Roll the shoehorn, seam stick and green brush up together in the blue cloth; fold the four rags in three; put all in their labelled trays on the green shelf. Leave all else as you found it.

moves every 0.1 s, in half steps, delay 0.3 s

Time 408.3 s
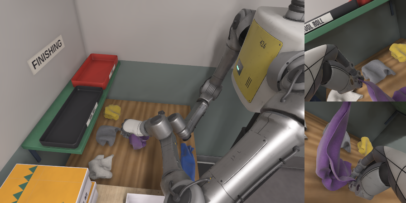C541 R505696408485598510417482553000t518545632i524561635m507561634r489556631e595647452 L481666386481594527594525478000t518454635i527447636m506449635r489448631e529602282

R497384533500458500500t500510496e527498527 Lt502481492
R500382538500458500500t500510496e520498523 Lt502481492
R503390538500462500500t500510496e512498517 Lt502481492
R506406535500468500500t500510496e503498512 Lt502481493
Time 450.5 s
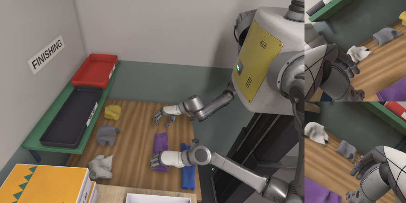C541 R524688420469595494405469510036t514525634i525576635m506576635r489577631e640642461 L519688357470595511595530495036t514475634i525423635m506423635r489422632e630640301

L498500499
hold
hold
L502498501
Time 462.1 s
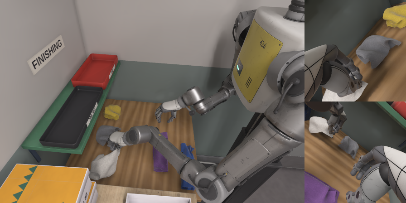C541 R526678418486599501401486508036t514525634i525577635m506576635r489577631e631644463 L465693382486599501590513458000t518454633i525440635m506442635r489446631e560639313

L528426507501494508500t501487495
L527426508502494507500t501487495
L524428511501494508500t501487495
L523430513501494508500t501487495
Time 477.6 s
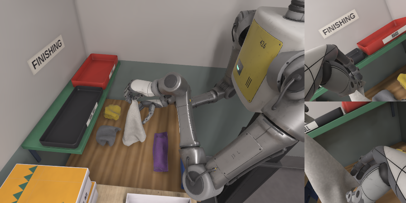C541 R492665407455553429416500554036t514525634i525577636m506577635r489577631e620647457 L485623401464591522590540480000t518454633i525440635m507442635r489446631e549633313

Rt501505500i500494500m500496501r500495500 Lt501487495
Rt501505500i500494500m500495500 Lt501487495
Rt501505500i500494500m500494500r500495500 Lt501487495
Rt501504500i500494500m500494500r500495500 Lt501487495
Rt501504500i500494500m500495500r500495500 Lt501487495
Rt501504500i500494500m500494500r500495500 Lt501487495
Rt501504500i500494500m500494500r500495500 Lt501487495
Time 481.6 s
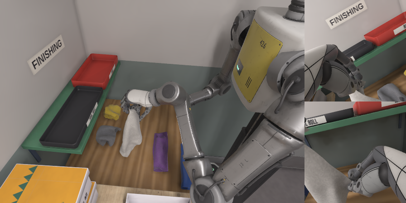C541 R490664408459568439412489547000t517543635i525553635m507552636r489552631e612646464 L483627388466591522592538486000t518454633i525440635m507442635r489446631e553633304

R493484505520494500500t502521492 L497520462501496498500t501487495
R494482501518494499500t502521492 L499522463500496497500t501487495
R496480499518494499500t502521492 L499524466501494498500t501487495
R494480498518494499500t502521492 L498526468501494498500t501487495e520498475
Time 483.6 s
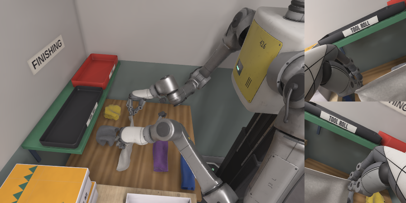C541 R483650405468593483406471517000t517543635i525553635m507552636r489552631e580640470 L479650362471593522596529503000t518454633i525440635m506442635r489446631e574635286

Rt502521492 Lt501487495
Rt502521492 Lt501487495
Rt502521492 Lt501487495
Rt502521492 Lt501487495
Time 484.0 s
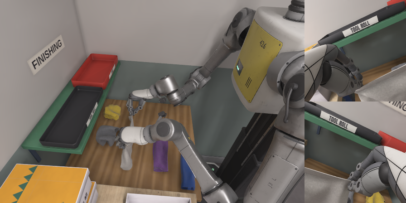C541 R483650405468593483406471517000t517543635i525553635m507552636r489552631e580640471 L479650362471593522596529503000t518454633i525440635m506442635r489446631e574635286

Rt502521492 Lt501487495
Rt502521492 Lt501487495
Rt502521492 Lt501487495
Rt502521492 Lt501487495
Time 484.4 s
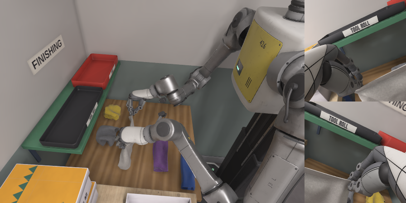C541 R483650405468593483406471517000t517543635i525553635m507552636r489552631e580640471 L479650362471593522596529503000t518454633i525440635m506442635r489446631e574635286

Rt502521492 Lt501487495
Rt502521492 Lt501487495
Rt502521492 Lt501487495
Rt502521492 Lt501487495
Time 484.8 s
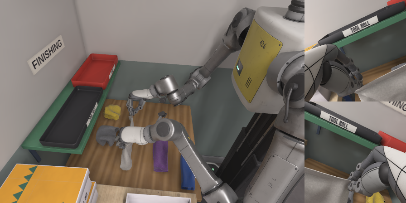C541 R483650405468593483406471517000t517543635i525553635m507552636r489552631e580640471 L479650362471593522596529503000t518454633i525440635m506442635r489446631e574635286

Rt502521492 Lt501487495
Rt502521492 Lt501487495
Rt502521492 Lt501487495
Rt502521492 Lt501487495
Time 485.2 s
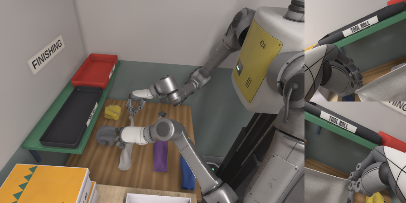C541 R483650405468593483406471517000t517543635i525553635m507552636r489552631e580640471 L479650362471593522596529503000t518454633i525440635m506442635r489446631e574635286

Rt502521492 Lt501487495
Rt502521492 Lt501487495
Rt502521492 Lt501487495
Rt502521492 Lt501487495
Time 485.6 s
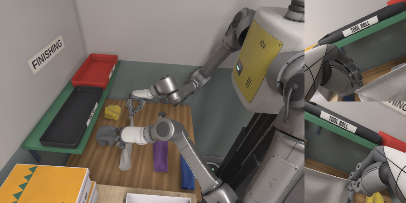C541 R483650405468593483406471517000t517543635i525553635m507552636r489552631e580640471 L479650362471593522596529503000t518454633i525440635m506442635r489446631e574635286

Rt502521492 Lt501487495
Rt502521492 Lt501487495
Rt502521492 Lt501487495
Rt502521492 Lt501487495
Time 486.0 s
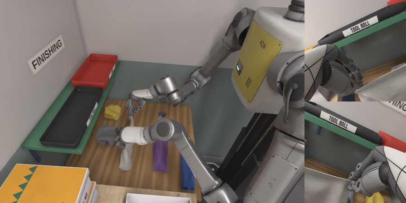C541 R483650405468593483406471517000t517543635i525553635m507552636r489552631e580640471 L479650362471593522596529503000t518454633i525440635m506442635r489446631e574635286

Rt502521492 Lt501487495
R503496502t502521492 Lt501487495
R503488502502498501500t502521492 L503502502507500498500t501487495
R505480504t502521492 L503508505515500497500t501487495
R505474504500498503500t502521492 L505510507518500496500t501487495
R504472501500496503500t502521492 L507510508518500496500t501487495
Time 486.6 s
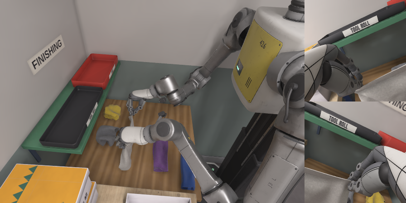C541 R483650405468593483406471517000t517543635i525553635m507552636r489552631e580640470 L479650362471593522596529503000t518454633i525440635m506442635r489446631e574635286

R504472501500496503500t502521492 L507510508518500496500t501487495e512500497
R504474501500496503500t502521492 L505512509519500495500t501487495
R504474498500496503500t502521492 L505514509519500495500t501487495
R504472498t502521492 L506512512518498496500t501487495
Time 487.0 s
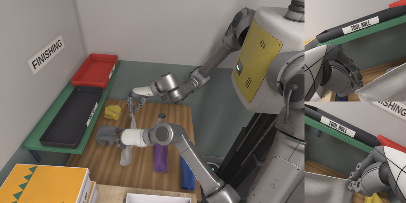C541 R483646405467593483406469515000t517543635i525553635m507552636r489552631e579640471 L480652363473590533596526506000t518454633i525440635m506442635r489446631e577636286

R504470498500498503500t502521492 L506512512518498496500t501487495
R504470495502496504500t502521492 L506514512518500496500t501487495
R504472495503496502500t502521492 L507512513519500495500t501487495
R505474494502496501500t502521492e480492502 L508512516519500495500t501487495
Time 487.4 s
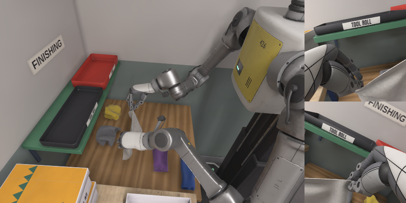C541 R484641405466592483406468512000t517543635i525553635m507552636r489552631e577639472 L481655366476586545597522510000t518454633i525440635m507442635r489446631e581637286

R503474492500496503500t502521492 L506512515518500496500t501487495
R503476492t502521492 L505512517518498496500t501487495
R503474492502498501500t502521492 L506508518517498495500t501487495
R503476490503496502500t502521492 L508510519517500495500t501487495
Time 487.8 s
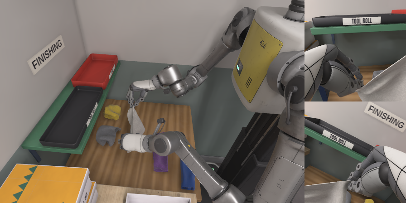C541 R484635404465592484407466510000t517543635i525553635m507552636r489552631e574638471 L482658369479580556598517513000t518454633i525440635m507442635r489446631e584638288

R504478488t502521492 L508510519518500496500t501487495
R504478488500496503500t502521492 L507508521519498495500t501487495
R505478491500496503500t502521492 L507506521519498495500t501487495
R503478492t502521492 L506506518518500496500t501487495
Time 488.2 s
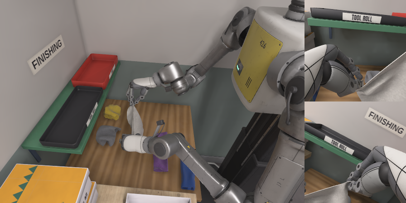C541 R484630402463592484407464507000t517543635i525553635m507552636r489552631e571637470 L483660373481573566598512516000t518454633i526440635m507442635r489446631e587640291

R503480492502496501500t502521492 L506504518518500496500t501487495
R503482490t502521492 L506504518518500496500t501487495
R505482491502496504500t502520492 L506504518518498496500t501487495
R505482491t502520492 L506504515517498495500t501487495
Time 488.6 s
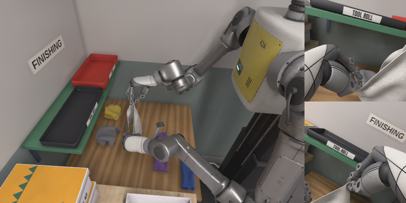C541 R484627399462591484407463505000t517543635i525553635m507552636r489552631e569637469 L484661377483564575598506517000t518454633i526440635m507442635r489446631e590641294

Rt502520492 L504502511510500497500t501487495
Rt502520492 Lt501487495
Rt502520492 Lt501488495
Rt502520492 Lt501488495
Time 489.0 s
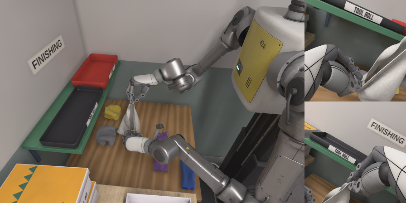C541 R485623397461591484408461502000t517543635i525553635m507552636r489552631e567636468 L485662381484554583598501519000t518454633i526440635m507442635r489446631e592643297

Rt502520492 L503498500t501488495
Rt502520492 Lt501487495
Rt502520492 Lt501487495
Rt502521492 Lt501487495
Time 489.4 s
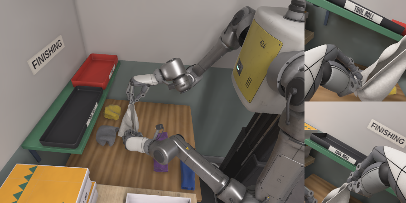C541 R485623397461591484408461502000t517543635i525553635m507552636r489552631e567636467 L485662382484553583598500518000t518454633i526440635m507442635r489446631e592643297

Rt502521492 Lt501488495
Rt502521492 Lt501488495
Rt502520492 Lt501488495
Rt502520492 Lt500494497i498504498m500501498r500496501
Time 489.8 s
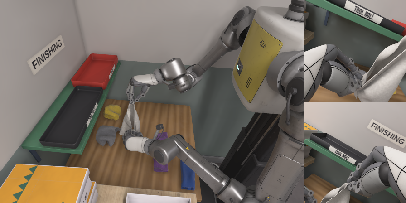C541 R485623397461591484408461502000t517543635i525553635m507551636r489552631e567636467 L485662382484553583598500518000t518454633i526440635m507442635r489446631e592643297

Rt502521492 Lt498508500i499493500m500490500r500490501
Rt502521492 Lt496521501i499483500m500482500r500479501
Rt502521492 Lt496523502i500482501
Rt502521492 Li500488500m500489500r500490499
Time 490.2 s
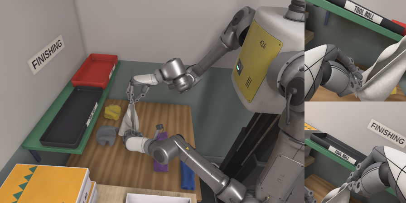C541 R485623397461591484408461502000t517543635i525553635m507551636r489552631e567636467 L485662382484553583598500518000t518454633i526440635m507442635r489446631e592643297

Rt502520492 Lt499506500i500496500r500493499
Rt502520492
Rt502520492
Rt502520492
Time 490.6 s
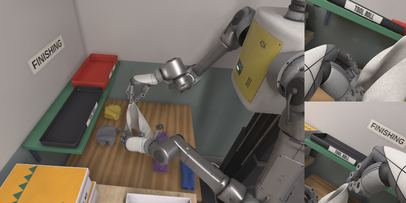C541 R485623397461591484408461502000t517543635i525553635m507551636r489552631e566636467 L485662382484553583598500518034t515474634i525423635m507425635r489426632e592643297

Rt502521493
Rt502521493 L502496497
Rt502521492 L503494492
Rt502520492 L507488485
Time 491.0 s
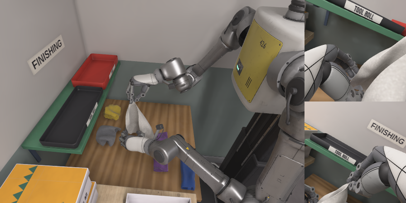C541 R485623397461591484408461502000t517543635i525553635m507551636r489552631e566636467 L485662382484553583598500518039t514477634i525421635m507422635r489421631e592643297

Rt502520492 L507484478
Rt502520492 L507480472e496486463
Rt502520492 L506478469
Rt502520492 L508480471
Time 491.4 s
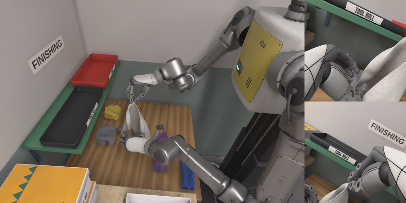C541 R485623397461591484408461502000t517543635i526554636m507552636r489552631e566636467 L485661380484553583598500518039t514477634i525421635m507421635r489421631e592642295

Rt502520492 L508482473
Rt502520492 L506486479
Rt502520492 L504488485
Rt502520492 L503492492
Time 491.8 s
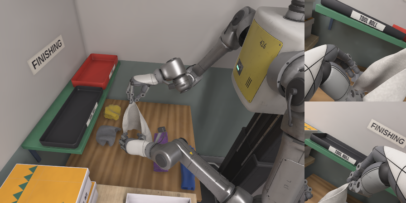C541 R485623397461591484408461502000t517543635i526554636m507552636r489552631e566636467 L486657374484553583598500518039t514477634i525421635m507421635r489421631e592639288

Rt502520492
Rt502520492
Rt502520492
Rt502520492
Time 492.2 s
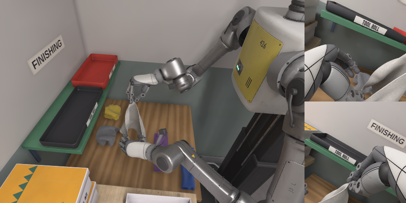C541 R485623397461591484408461502000t517543635i525554636m507552636r489552631e566636467 L487654370484553583598500518039t514477634i525421635m507421635r489421631e593638284

Rt502520492
Rt502520492
Rt502520493
Rt502520493
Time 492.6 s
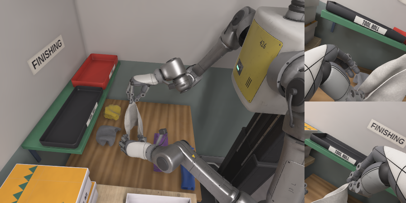C541 R485623397461591484408461502000t517543635i525554636m507552636r489552631e566636467 L487654370484553583598500518039t514477634i525421635m507421635r489421631e593638284

Rt502520492
Rt502520492
Rt502520492
Rt502520492
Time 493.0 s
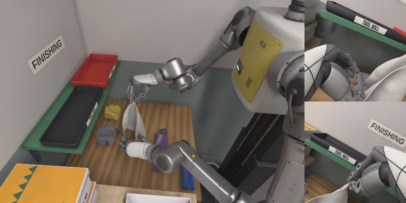C541 R485623397461591484408461502000t517543635i525554636m507552636r489552631e566636467 L487654370484553583598500518039t514477634i525421635m507421635r489421631e593638284

Rt502520492
Rt502520492
Rt502520492
Rt502520492
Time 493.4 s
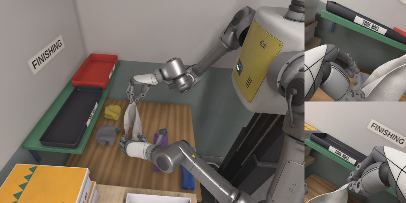C541 R485623397461591484408461502000t517543635i525554636m507552636r489552631e566636467 L487654370484553583598500518039t514477634i525421635m507421635r489421631e593638284

Rt502520492
Rt502520492
Rt502520493
Rt502520493
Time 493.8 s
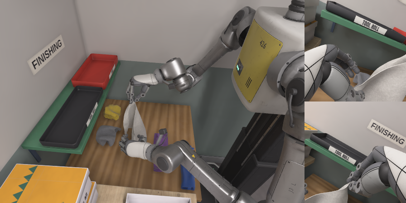C541 R485623397461591484408461502000t517543635i525554636m507552636r489552631e566636467 L487654370484553583598500518039t514477634i525421635m507421635r489421631e593638284

Rt502520492
Rt502520492
Rt502520492
Rt502520492
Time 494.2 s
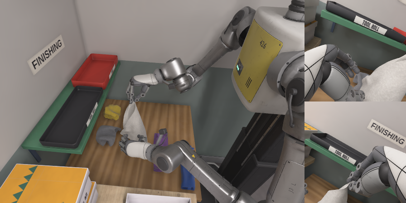C541 R485623397461591484408461502000t517543635i526554636m507552636r489552631e566636467 L487654370484553583598500518039t514477634i525421635m507421635r489421631e593638284

Rt502520492
Rt502520492
Rt502520492
Rt502520492
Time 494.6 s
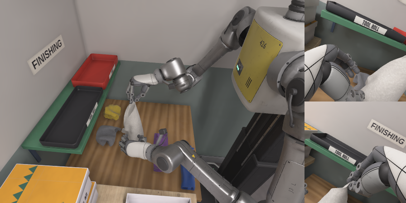C541 R485623397461591484408461502000t517543635i525554636m507552636r489552631e566636467 L487654370484553583598500518039t514477634i525421635m507421635r489421631e593638284

Rt502520492
Rt502520492
Rt502520492
Rt502520493
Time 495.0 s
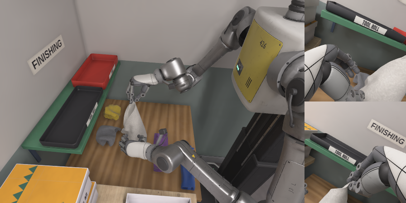C541 R485623397461591484408461502000t517543635i525554636m507552636r489552631e566636467 L487654370484553583598500518039t514477634i525421635m507421635r489421631e593638284

Rt502520493
Rt502520492
Rt502520492
Rt502520492
